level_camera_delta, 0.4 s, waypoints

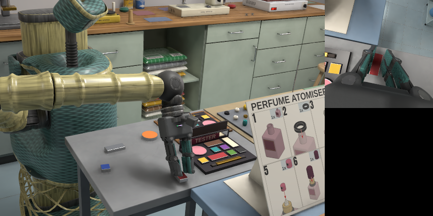R 83 599 909, 20 88 -44, -91 0 -42, 25. Camera 641, 2 42 91, 100 -5 0

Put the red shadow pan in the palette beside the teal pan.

R508458538500471498498
